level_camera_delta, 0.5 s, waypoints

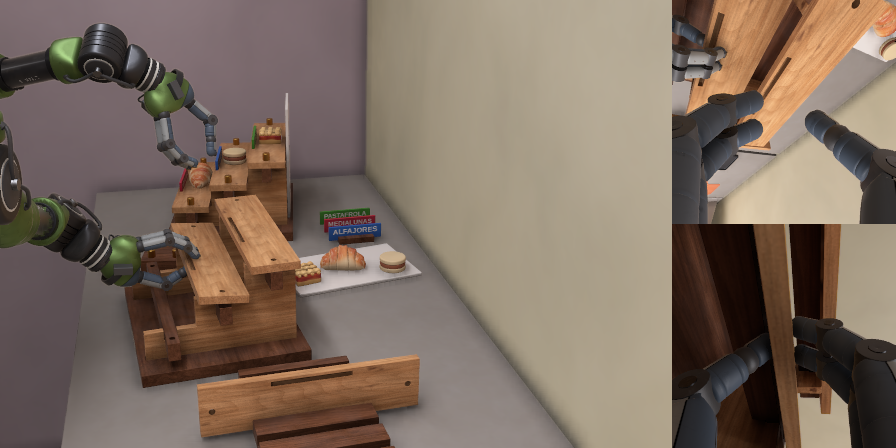R -257 615 1383, 95 11 30, 10 -99 4, 8, tips 0 -13 145, 12 12 146, -12 12 146. L -243 447 1461, 43 89 -12, 70 -25 67, 30, tips 0 24 145, 12 -23 147, -12 -23 147. Base. Camera 753, 0 37 93, 100 0 0

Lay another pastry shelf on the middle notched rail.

R502509502502500493492t500517493i500481491m500481491 L500500500500500500501t500500500i500500500m500500500 B500500500
